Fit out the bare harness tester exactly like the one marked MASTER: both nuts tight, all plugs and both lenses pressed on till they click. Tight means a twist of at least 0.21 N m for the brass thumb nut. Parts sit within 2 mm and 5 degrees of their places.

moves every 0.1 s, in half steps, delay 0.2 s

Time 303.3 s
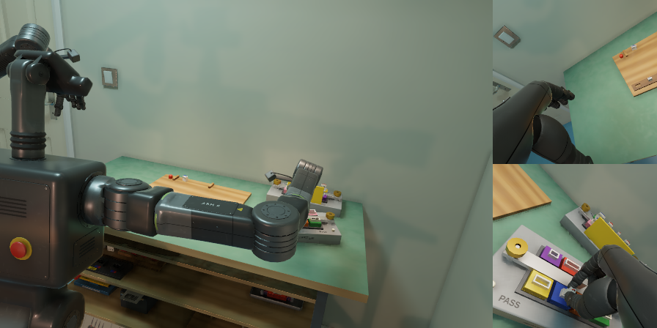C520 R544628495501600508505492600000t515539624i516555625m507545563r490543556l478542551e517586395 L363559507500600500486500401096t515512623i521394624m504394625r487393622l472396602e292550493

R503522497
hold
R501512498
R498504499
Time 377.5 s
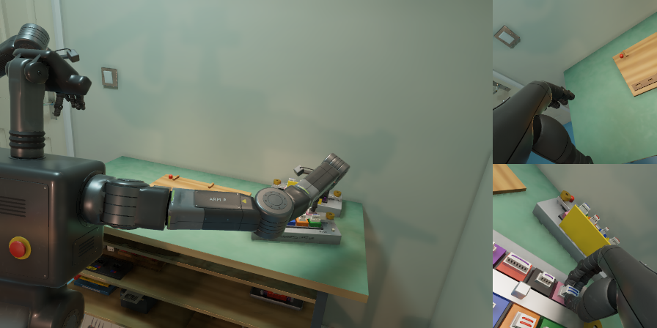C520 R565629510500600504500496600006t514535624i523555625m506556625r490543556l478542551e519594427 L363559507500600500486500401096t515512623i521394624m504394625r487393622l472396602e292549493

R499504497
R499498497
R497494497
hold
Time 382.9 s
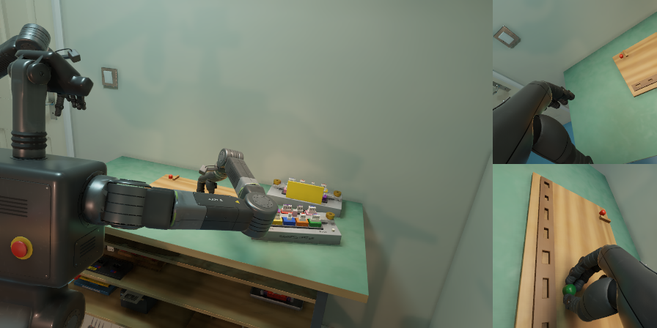C520 R470642535500600500431500573010t515535624i524561625m506559625r490540564l479539558e512606446 L363559507500600500486500401096t515512623i521394624m504394625r487393622l472396602e292549493

R550440448501498498500m500490496l500500498
R575446425t502520492m500491496r500500497l500500498
R588460412500498500500
R594470408r500501497l500501498
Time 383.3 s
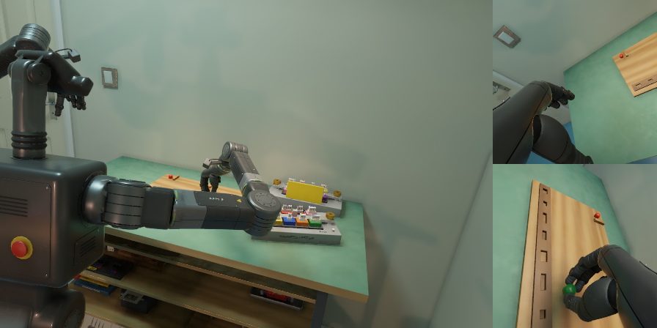C520 R475634530500600501431500572009t515535624i524560625m506558625r490540561l479539555e514602441 L363560508500600500486500401096t515512623i521394624m504394625r487393622l472396602e292549493

R595476406
R595482406500498500500
R595488406r499501498l500501498
R594496408498498499500
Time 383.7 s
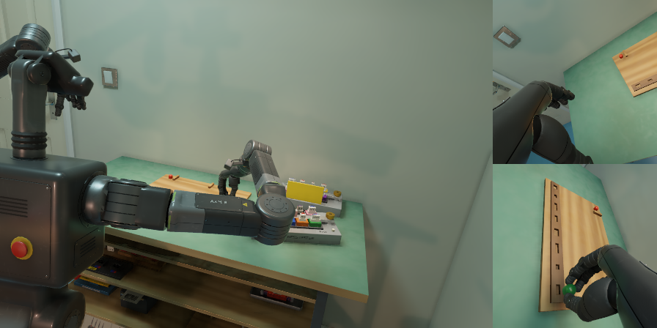C520 R493627512500600501430499572008t515536624i524561625m506558625r491541558l479540553e519595421 L363559507500600500486500401096t515512623i521394624m504394625r487393622l472396602e292549493

R588504412t501516494i498489496m500492496
R572516428498498499500t501513496i499491497m500494497r500502499l500501499
R546530455500498500500
R523532478
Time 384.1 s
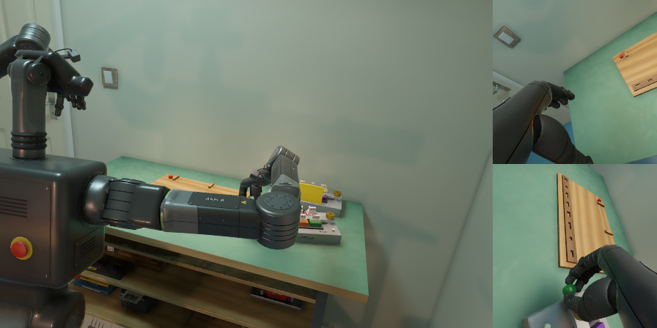C520 R512627494500600501430500571009t515536624i524561625m506558625r490542556l478541551e519584403 L363559507500600500486500401096t515512623i521394624m504394625r487393622l472396602e292550493

hold
hold
hold
R500500500499500504500
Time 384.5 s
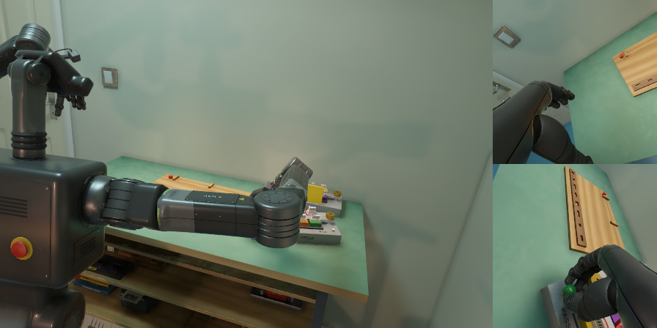C520 R518632488500600501429499570009t515535624i524560625m506558625r490543556l478542550e518581398 L363559507500600500486500401096t515512623i521394624m504394625r487393622l472396602e292550493

R502504501498500506500
R502508501498500506500
R500508500
R498506499
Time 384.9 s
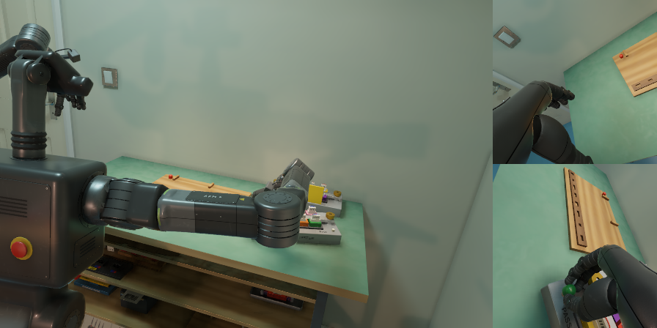C520 R519633488498600500429498570009t515535624i524560625m506558625r490543556l478542550e518582399 L363559507500600500486500401096t515512623i521394624m504394625r487393622l472396602e292550493

R496506499
Rt502516494
Rt502515495m500495498
hold
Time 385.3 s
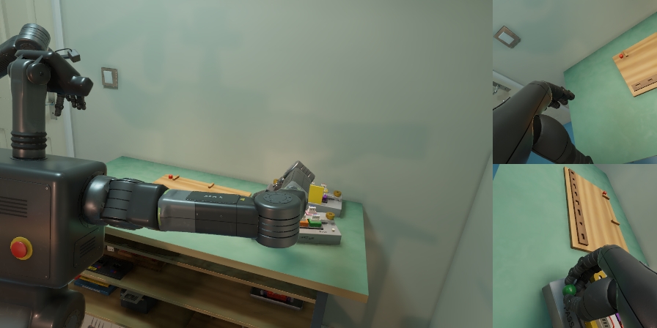C520 R519635488497600500429498570009t515534624i524560625m506558624r490543556l478542550e518582400 L363559507500600500486500401096t515512623i521394624m504394625r487393622l472396602e292550493

hold
R498504499t502516494i498492497m500494497
R498510499t503518494i498491497m500493497
R498510499t503520492i497490496m500492496
R498510499t503518493i498491497m500493497
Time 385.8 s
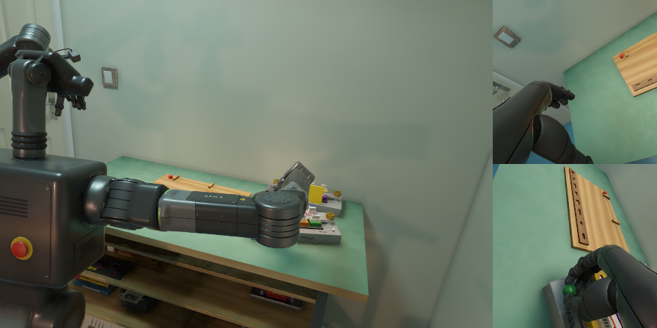C520 R519635488497600500429498570009t515535624i524560625m506558625r490543556l478542550e518582400 L363559507500600500486500401096t515512623i521394624m504394625r487393622l472396602e292550493

Rt503520492i498490496m499492496
Rt503521492i498489496
R498506499
R498500499m500492497
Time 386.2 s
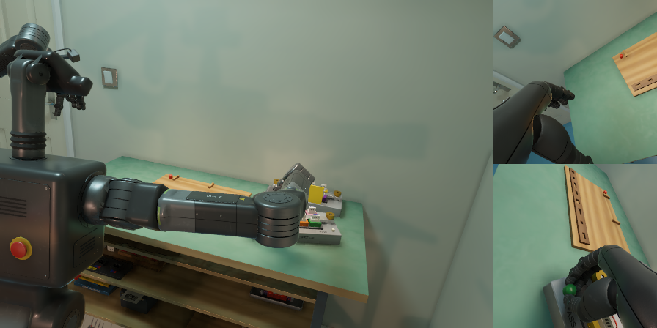C520 R519636488497600500429497570009t515535624i524560625m507558624r490543556l478542550e518582400 L363559507500600500486500401096t515512623i521394624m504394625r487393622l472396602e292550493

R498496499
R498494499
R496494499
hold
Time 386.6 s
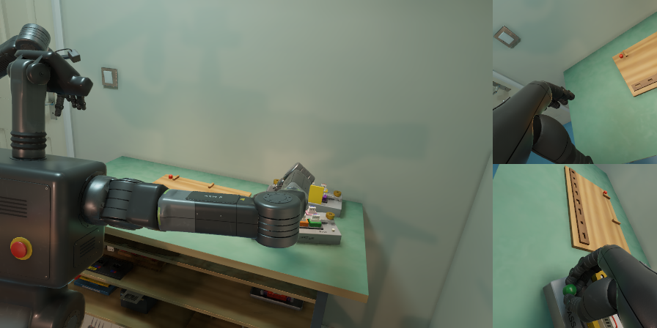C520 R519636488497600500429498570009t515535624i523560625m506558624r490543556l478542550e518582400 L363559507500600500486500401096t515512623i521394624m504394625r487393622l472396602e292550493

hold
R498488499
R498482499
R498480499
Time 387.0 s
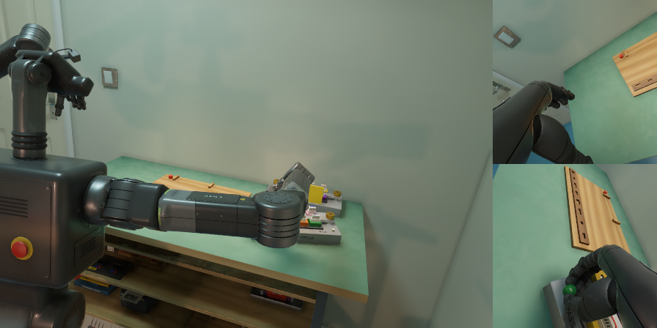C520 R519635488497600500429498570009t515535624i523560625m506558625r490543556l478542550e518582400 L363559507500600500486500401096t515512623i521394624m504394625r487393622l472396602e292550493

R496482499
R498488499
hold
hold
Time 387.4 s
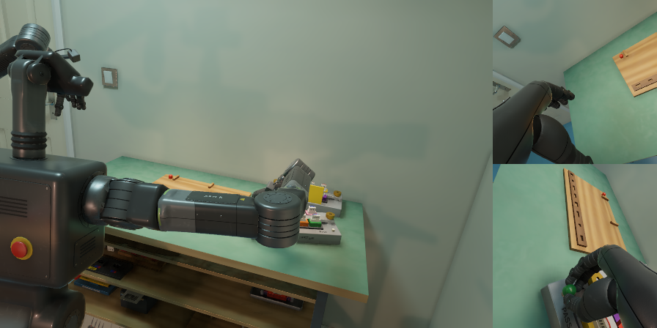C520 R519632488497600500429498570009t515535624i523560625m506558625r490543556l478542550e518582400 L363559507500600500486500401096t515512623i521394624m504394625r487393622l472396602e292550493

hold
R498500499
R497504497501500498500
R497508497
R499508497
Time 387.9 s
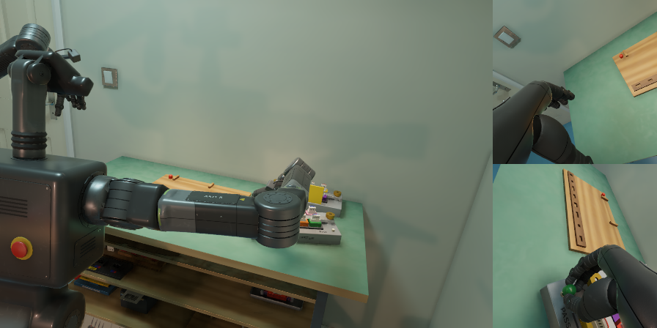C520 R519632488497600500429498570009t515535624i523560625m506558625r490543556l478542550e518582400 L363559507500600500486500401096t515512623i521394624m504394625r487393622l472396602e292550493

R498506499
R498506499
R498504499
hold
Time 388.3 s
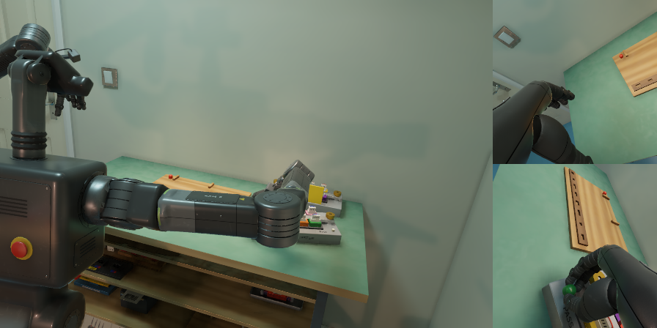C520 R519634488497600500429498570009t515535624i523560625m506558625r490543556l478542550e518582399 L363559507500600500486500401096t515512623i521394624m504394625r487393622l472396602e292550493

hold
R498494499
R496484499
R496480499
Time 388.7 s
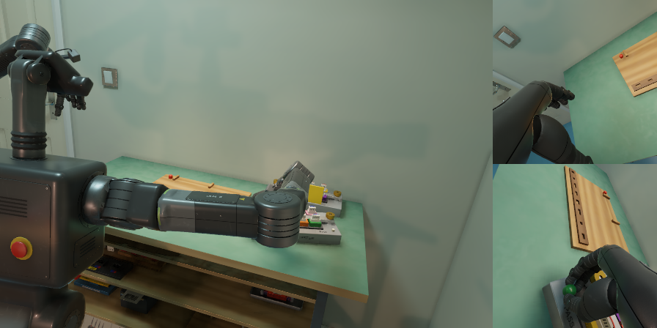C520 R519635488498600500429498570009t515535624i523560625m506558625r490543556l478542550e518582400 L363559507500600500486500401096t515512623i521394624m504394625r487393622l472396602e292550493

R498482499
hold
hold
hold
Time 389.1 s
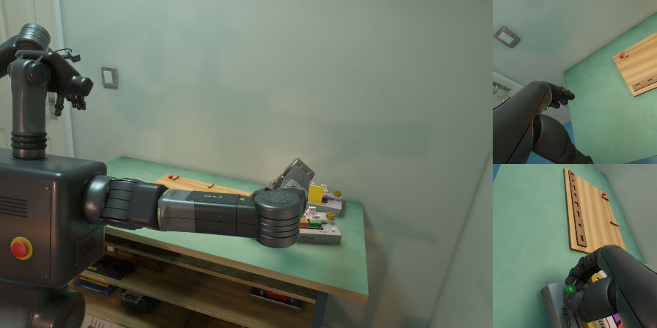C520 R519632488498600500429498570009t515535624i523560625m506558625r490543556l478542550e518582399 L363559507500600500486500401096t515512623i521394624m504394625r487393622l472396602e292550493

R498500499
R496504499
R496508499499500497500
R498508499
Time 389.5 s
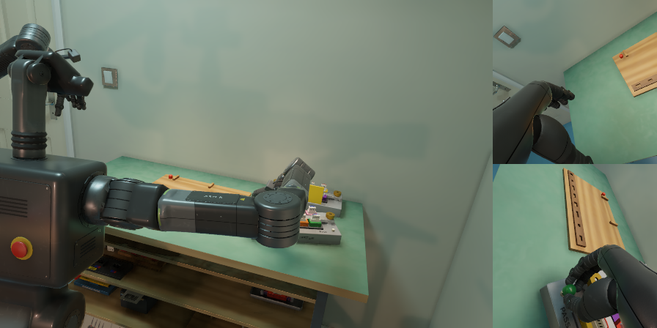C520 R519632488497600500429498570009t515535624i523560625m506558625r490543556l478542550e518582400 L363559507500600500486500401096t515512623i521394624m504394625r487393622l472396602e292550493

R498508499
R498508499
hold
hold
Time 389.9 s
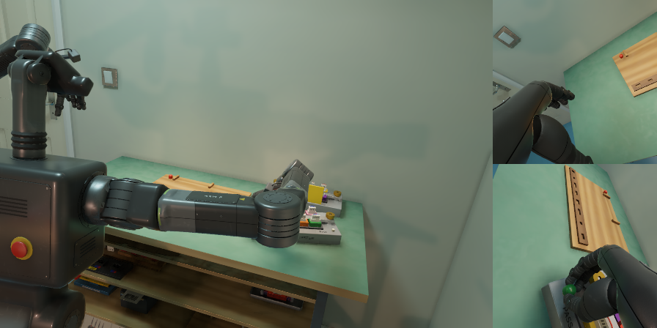C520 R519634488499600500429499570009t515535624i523560625m506558625r490543556l478542550e518582400 L363559507500600500486500401096t515512623i521394624m504394625r487393622l472396602e292550493

hold
R498496499
R499490497
R498484499
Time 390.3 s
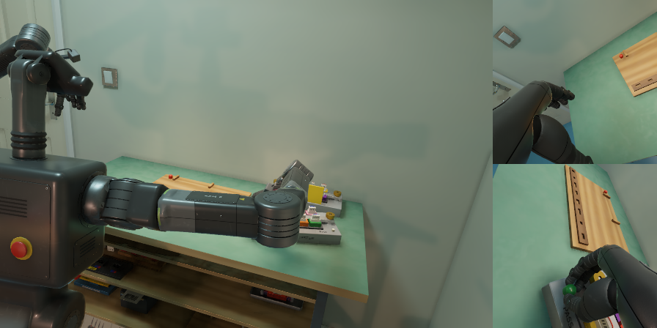C520 R519634488499600500429499570009t515535624i523560625m506558625r490543556l478542550e518582400 L363559507500600500486500401096t515512623i521394624m504394625r487393622l472396602e292550493

R498482499
hold
hold
R498496499
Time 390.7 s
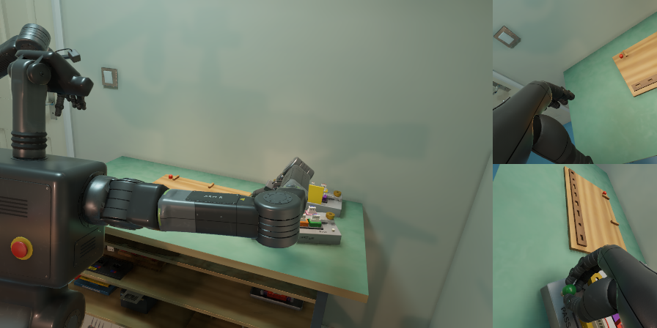C520 R519632488499600499429499570009t515535624i523560625m506558625r490543556l478542550e518582400 L363559507500600500486500401096t515512623i521394624m504394625r487393622l472396602e292550493

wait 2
R498500499501500503500
R498504499
R499508497
R499508497
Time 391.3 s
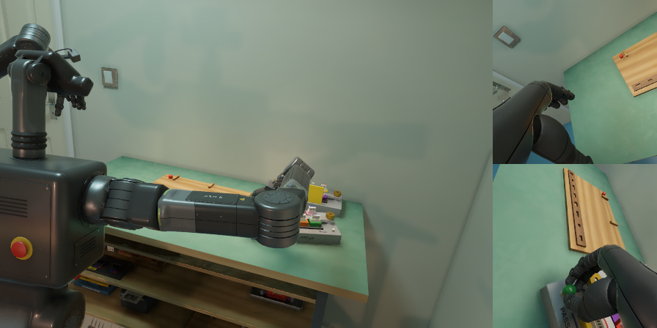C520 R519632488497600500429498570009t515535624i523560625m506558625r490543556l478542550e518582400 L363559507500600500486500401096t515512623i521394624m504394625r487393622l472396602e292550493

R498508499
R498508499
hold
hold
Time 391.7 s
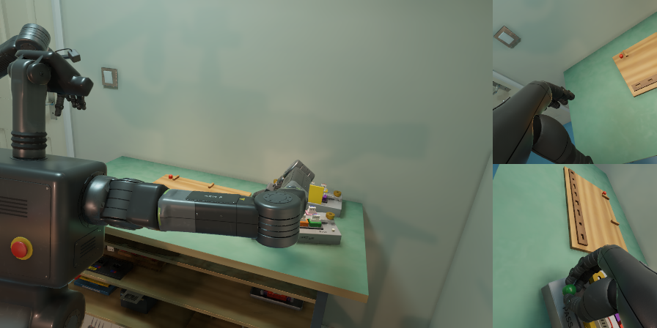C520 R519634488497600500429498570009t515535624i523560625m506558625r490543556l478542550e518582400 L363559507500600500486500401096t515512623i521394624m504394625r487393622l472396602e292550493

hold
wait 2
Rt501511497i499494498m500496498
Rt500501500i500499500m500499500
Rt500499500i500501500m500501500
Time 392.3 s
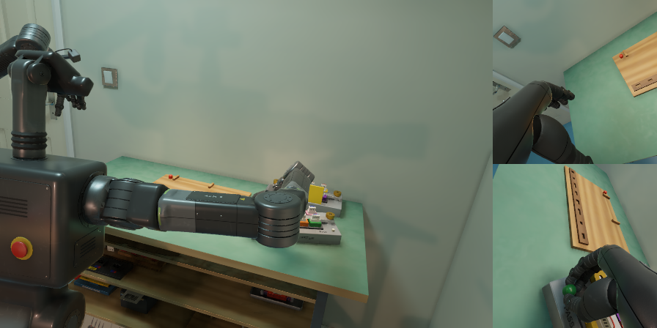C520 R519635488497600500429498570009t515535624i523560625m506558625r490543556l478542550e518582400 L363559507500600500486500401096t515512623i521394624m504394625r487393622l472396602e292550493

Rt500499500i500502500m500502500
Rt500499500i500503500m500503500
Rt500498500i500503500m500503500
Rt500494500i500506500m500507500r500498504l500498503
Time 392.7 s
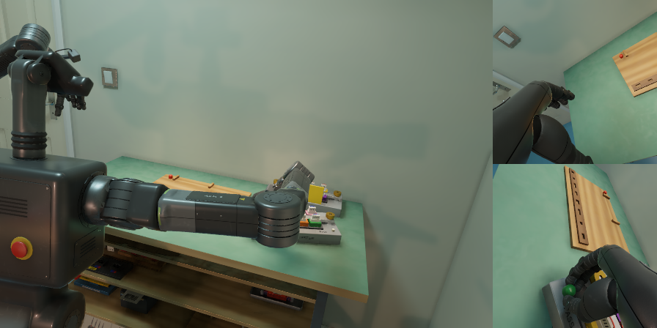C520 R519635488497600500429498570013t515532624i523561625m506559625r490543556l478542550e518582400 L363559507500600500486500401096t515512623i521394624m504394625r487393622l472396602e292550493

Ri500504500l500499503
Rr500498507l501498506
Rr500500504l501499503
R496498499501500498500r500500504
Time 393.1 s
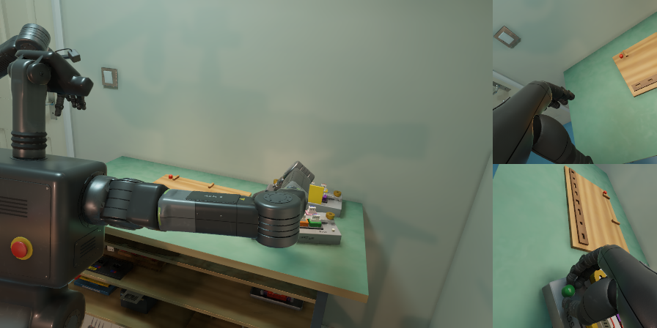C520 R519635488497600500429498570023t515528624i523567625m506565625r490541558l478541553e518582400 L363559507500600500486500401096t515512623i521394624m504394625r487393622l472396602e292550493

R494496498500500494500r500500502l500500502
R494496498500500494500t500505500i500495500m500495500r500499504l500499504
Rm500491500r500499503
Rm500496500
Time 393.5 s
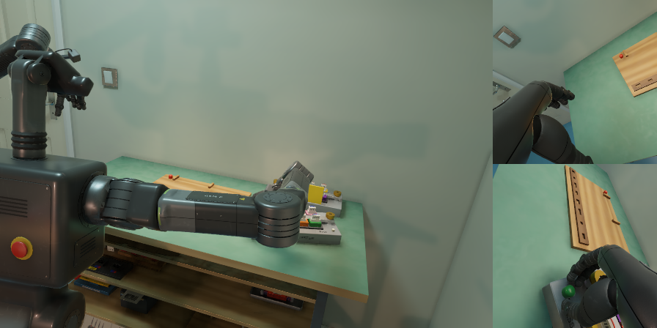C520 R519635488499600500429499570026t515526624i523567625m506567625r490541563l479540556e518582399 L363559507500600500486500401096t515512623i521394624m504394625r487393622l472396602e292550493

Rt500504500i500495500m500496500
Rt500504500i500495500m500497500
Rt500504500
Rt501506498i500498499m500498499r500500499l501500499
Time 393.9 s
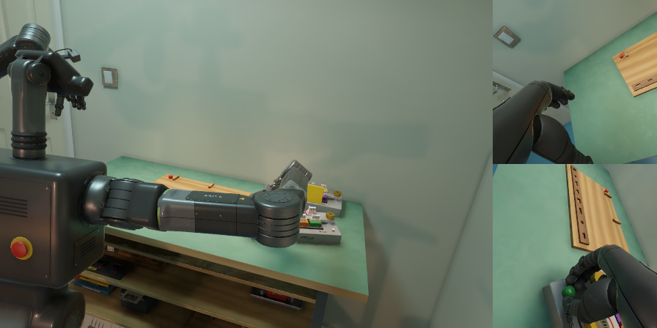C520 R518634488500600500429500570015t515531624i524562625m506561625r490540566l478539560e518581399 L363559507500600500486500401096t515512623i521394624m504394625r487393622l472396602e292550493

Rt502515495i499495498m499495497r500500497l501500497
Rt502521491i498492496m499492495
Rt502520492i498491496r500500497
Rt502520492i498489496m500490496r500500497l501500497
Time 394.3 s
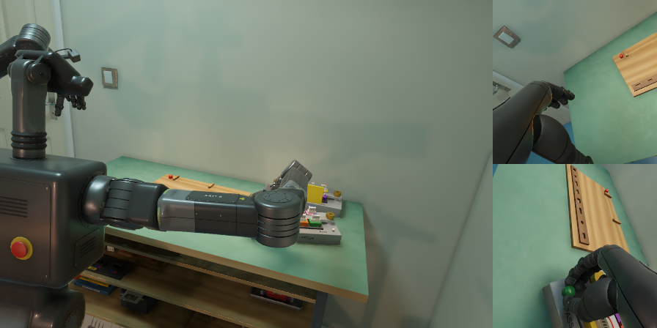C520 R518634488500600500429500570011t515533624i524559625m506559625r490540565l479539559e518581399 L363559507500600500486500401096t515512623i521394624m504394625r487393622l472396602e292550493

Rt501516495i499491497m500492497r500500497
Rt501510497i499494498m500495498r500500497
Rt500505499i499497499m500498499l500501498
Rt500505499i499498500m500499500r499501499l500501500
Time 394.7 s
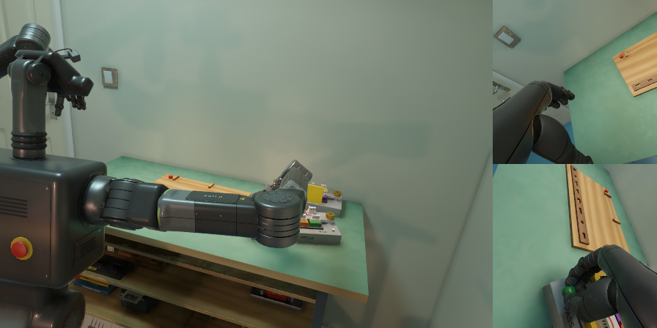C520 R519634488500600500429500570008t515535623i524558625m506558624r490540561l479539555e518581399 L363559507500600500486500401096t515512623i521394624m504394625r487393622l472396602e292550493

R498500499l499501500
R498504499r500501501
R498510499r500501501l500500501
R498512499
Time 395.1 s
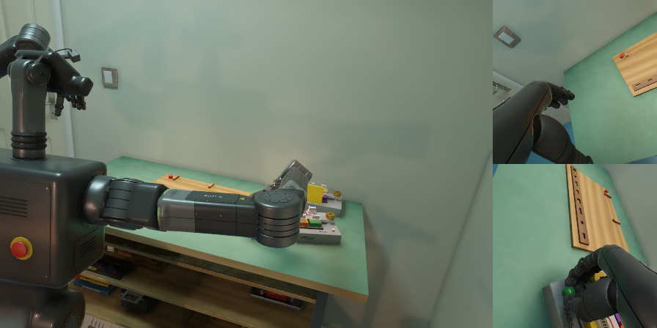C520 R518634488500600500429500570010t515533624i523559625m506558625r490540560l479540554e518581399 L363559507500600500486500401096t515512623i521394624m504394625r487393622l472396602e292550493

R498514499t500508498m500498499
Rt500509497i500497499m500497499
Rt501511497i499496499r500500499
R498500499t501512496i499495498m500495498l500500499
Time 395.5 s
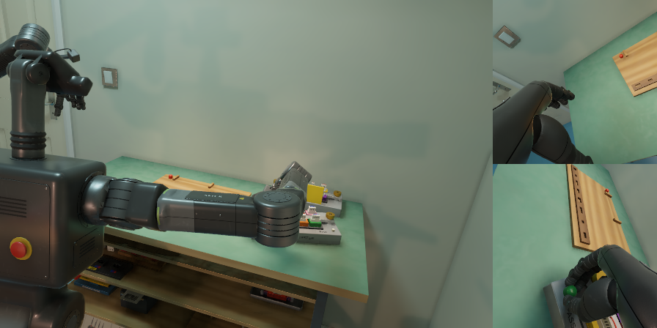C520 R518636488500600500429500570010t514533624i523559625m506559625r490541561l479540555e518581399 L363559507500600500486500401096t515512623i521394624m504394625r487393622l472396602e292550493

R498494499t501513496i499494498
R498490499t502514496m500494498r500501499l500501499
R498488499t502515496i499493498m500493498r500501499
R498488499t502516495m500493497r500501498l500501498
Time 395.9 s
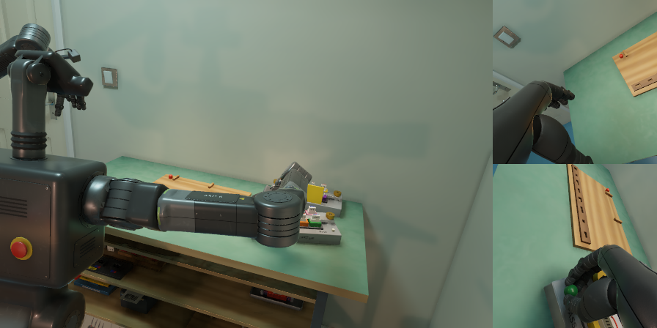C520 R518636488500600500429500570009t514534624i524558625m506558625r490541560l478540554e518581399 L363559507500600500486500401096t515512623i521394624m504394625r487393622l472396602e292550493

Rr500501497
Rt501514495l500501498
Rt501513496i498494498
Rt501512496m500494498r500501499
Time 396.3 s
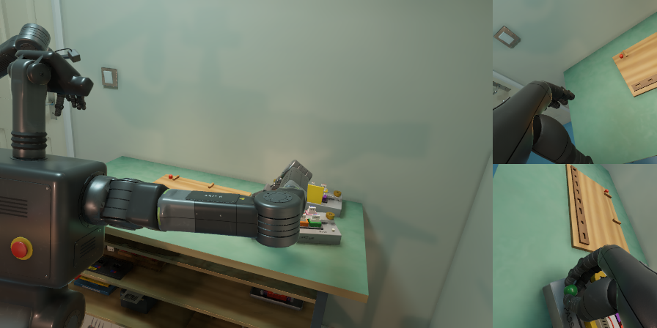C520 R518634488500600500429500570009t515534624i524558625m506558625r490542558l478541552e518581399 L363559507500600500486500401096t515512623i521394624m504394625r487393622l472396602e292550493

R498494499l501500499
R498488499
R498482499t501511496
R498482499i499494498
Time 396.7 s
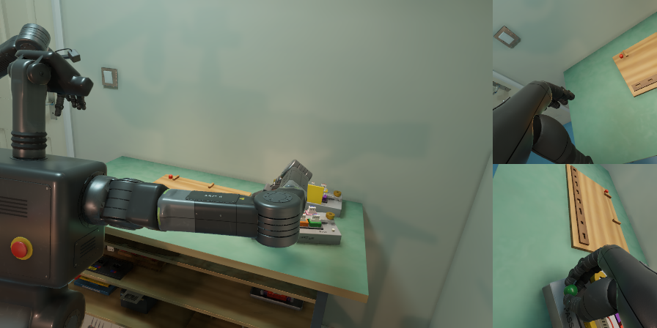C520 R518634488500600500429500570009t515534624i523559625m506559625r490543557l478542551e518581399 L363559507500600500486500401096t515512623i521394624m504394625r487393622l472396602e292550493

R498486499
hold
R498496499t501514496i499493497m500493497
Ri499492497
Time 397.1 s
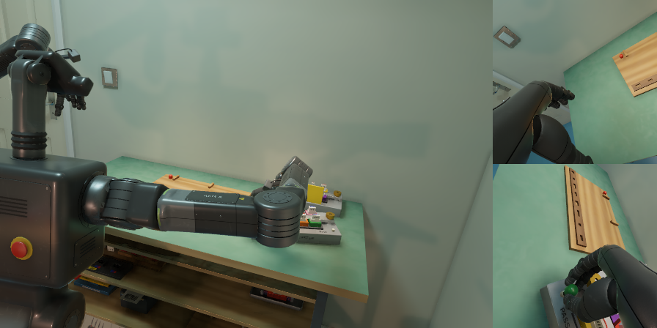C520 R518631488500600500429500570009t515534624i524559625m506558625r490543556l479542551e518581399 L363559507500600500486500401096t515512623i521394624m504394625r487393622l472396602e292550493

Rm500493496
hold
R499504497501500504500i498493498
R501512498500500511500
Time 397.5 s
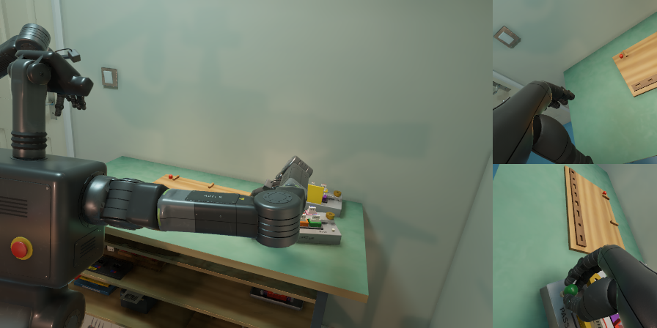C520 R518631488500600500429500570008t515535624i524558625m506558625r490543556l479542551e518581399 L363559507500600500486500401096t515512623i521394624m504394625r487393622l472396602e292550493

R501514498501500509500
R501510498
R499508497
R498506499
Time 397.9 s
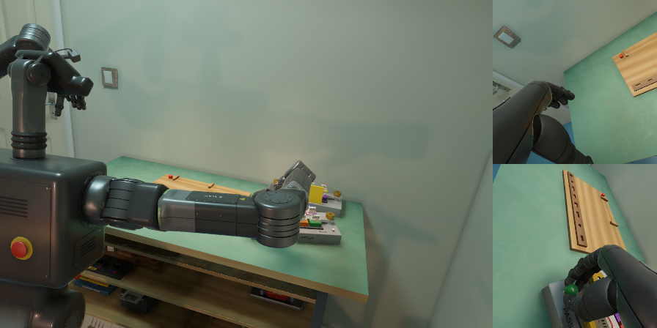C520 R519634488495600501429496570008t515535624i524558625m506558625r490543556l479542551e518582400 L363559507500600500486500401096t515512623i521394624m504394625r487393622l472396602e292550493

hold
R498500499
hold
hold
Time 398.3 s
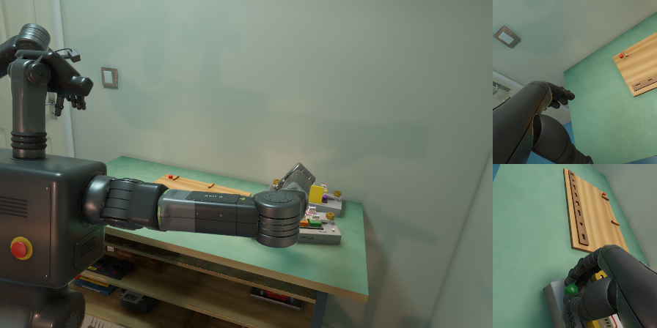C520 R519635488495600501429496570008t515535624i524558625m506558625r490543556l479542551e518582400 L363559507500600500486500401096t515512623i521394624m504394625r487393622l472396602e292550493

hold
Rt500506498i499496499m500497499
Rt500501500i500499500m500499500
Rt500499500i500501500m500501500
Rt500499500i500502500m500502500
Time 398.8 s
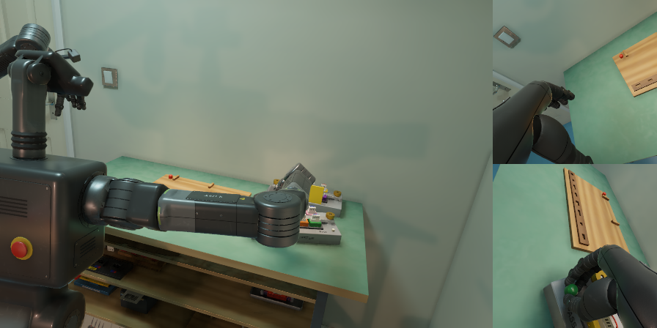C520 R519635488495600501429496570009t515534624i524559626m506558625r490543556l479542551e518582400 L363559507500600500486500401096t515512623i521394624m504394625r487393622l472396602e292550493

Rt500498500i500503500m500502500
Rt500498500i500503500m500503500
Rt500493500i500508500m500507500r500498503l500499503
Rt500495500i500506500m500506500r500499504
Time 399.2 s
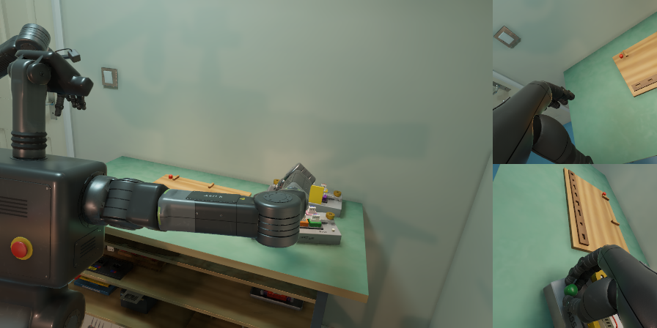C520 R519635488495600501429496570014t515532624i524561626m506561625r490543556l479542551e518582400 L363559507500600500486500401096t515512623i521394624m504394625r487393622l472396602e292550493

Rr500498506l500498506
Rr500499503
Rl500500503
Rr500500502l500500502
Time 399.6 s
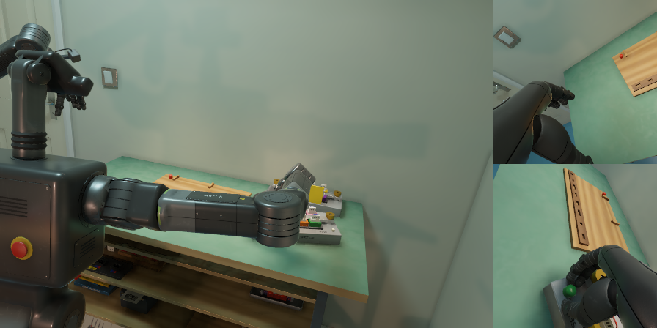C520 R519635488495600501429496570025t515527624i524567626m506567625r490541561l478540555e518582400 L363559507500600500486500401096t515512623i521394624m504394625r487393622l472396602e292550493

R498496499499500497500
R497492501499500491500
R495492502499500491500t500505500i500494500m500495500r500499503l501499502
hold
R498496499499500497500t500505500i499493500m500495500
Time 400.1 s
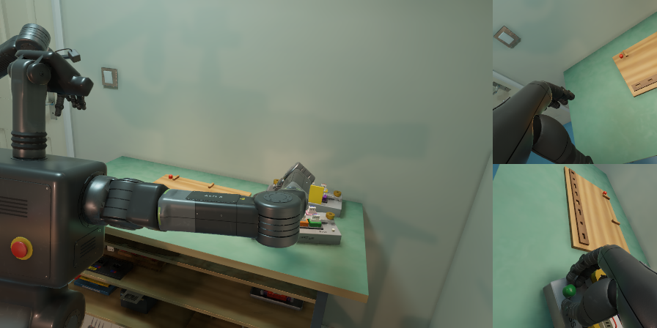C520 R519635488497600500429498570026t515526624i524568626m506567625r490541564l478540558e518582400 L363559507500600500486500401096t515512623i521394624m504394625r487393622l472396602e292550493

Rt500504500i499494500m500495500
Rt500504500m500496500
Rt500501500i500498499m500499500
Rt501508498i499495498m500498499r500500499l500501499
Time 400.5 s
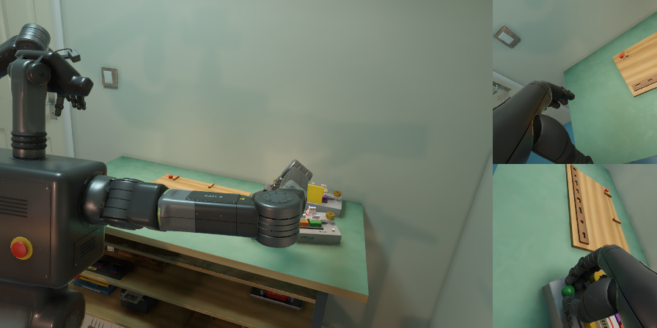C520 R519634488500600499429501570014t515532624i524561626m506561625r490540566l479539560e518582400 L363559507500600500486500401096t515512623i521394624m504394625r487393622l472396602e292550493

Rt502515495i499492497m500495497r500500497l500500497
Rt502519493i498490496m500493496l501500497
Rt502514495i499492497m500495498r500500497l501500497
Rt502514495i498490497m500495498r500500497l501501497
